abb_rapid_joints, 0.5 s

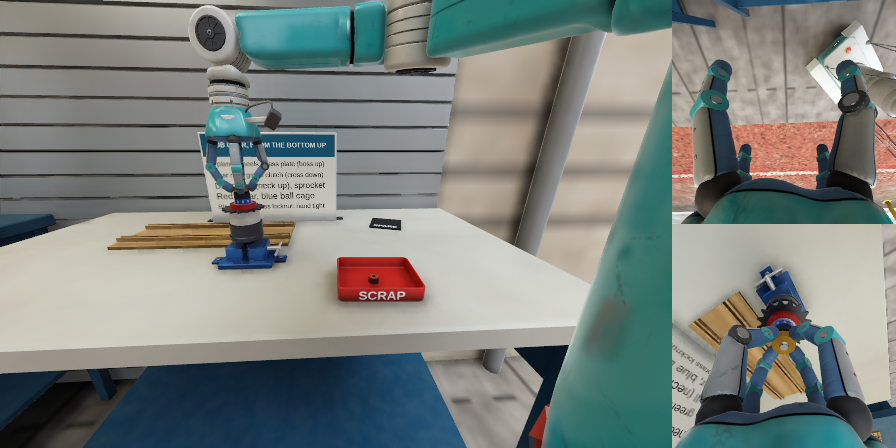R joints 93 52 -80 77 101 -88 -20, 551 -238 152, 0 1 -100, 45 89 1, 20, tips 0 -17 122, 17 0 122, 0 17 122, -17 0 122. L joints 64 51 -42 101 -99 109 -34, 472 249 130, 0 0 -100, 0 -100 0, 126, tips 0 73 123, 73 0 123, 0 -73 123, -73 0 123. Torso joints 429. Base. Head -46 18. Camera 143 -67 215, 66 -68 -32, -72 -70 0
T_ROB_R: MoveAbsJ [92.6,51.7,-80.5,76.7,101.3,-88.0,-19.8], vmax, fine, tool0;
T_ROB_R: g_MoveTo 20.3;
T_ROB_R: Set_thumb [0.0,-16.8,122.4];
T_ROB_R: Set_index [16.6,0.0,122.2];
T_ROB_R: Set_middle [0.0,16.9,122.0];
T_ROB_R: Set_ring [-17.1,0.0,122.0];
T_ROB_L: MoveAbsJ [64.0,51.3,-41.8,100.5,-98.7,109.5,-33.8], vmax, fine, tool0;
T_ROB_L: g_MoveTo 126.1;
T_ROB_L: Set_thumb [0.0,72.7,123.1];
T_ROB_L: Set_index [72.8,0.0,123.1];
T_ROB_L: Set_middle [0.0,-72.8,123.1];
T_ROB_L: Set_ring [-72.8,0.0,123.1];
Set_torso [429.3];
Set_base [0.0,0.0,0.0];
Set_head [-45.7,18.4];

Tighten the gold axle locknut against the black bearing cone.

T_ROB_R: MoveAbsJ [94.7,51.9,-84.4,76.9,103.5,-85.7,41.3], vmax, fine, tool0;
T_ROB_R: g_MoveTo 5.3;
T_ROB_R: Set_thumb [0.0,-6.9,117.4];
T_ROB_R: Set_index [2.7,-1.0,115.2];
T_ROB_R: Set_middle [0.0,1.9,115.0];
T_ROB_R: Set_ring [-3.2,-1.0,115.0];
T_ROB_L: MoveAbsJ [63.8,51.2,-41.9,100.6,-98.9,109.3,-33.8], vmax, fine, tool0;
Set_torso [431.1];
